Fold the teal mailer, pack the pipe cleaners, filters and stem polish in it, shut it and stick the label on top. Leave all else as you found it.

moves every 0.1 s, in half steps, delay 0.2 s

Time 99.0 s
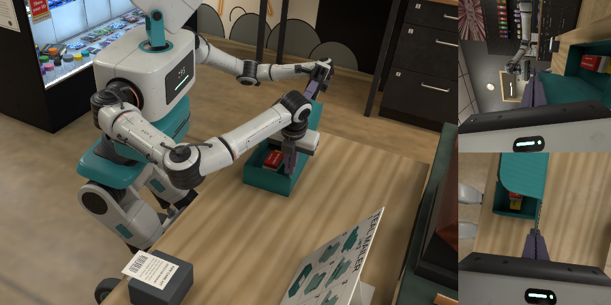C537 R551700497509596528591503459002e481656444 L565676557459500409480598509002e525696643

L515540492458500405500e503516465
L521532491461500413500e507508465
L521524491467500426500
L515516492477498446500
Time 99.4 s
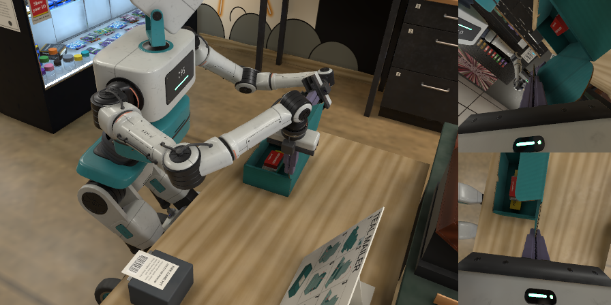C537 R551700497509596528591503460002e481656444 L567687556459500409558577474002e524701637

L510508494484500466500
L506504497492500482500
L501500498497500496500
L491494504511500526500
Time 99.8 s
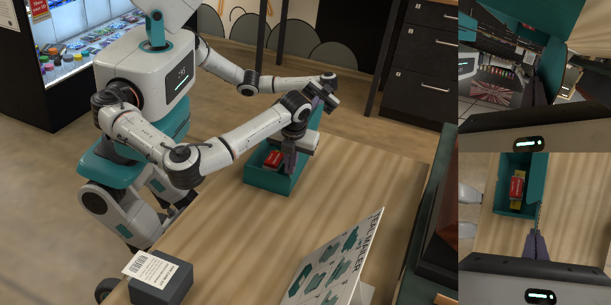C537 R551700497509596528591503460002e481656444 L571690554459500409580547464002e526701631

L482486508524500556512
R497500501500500500500 L478478511530500571500
L482474513532500572500
R500500500 L495474527529500568500e500482534
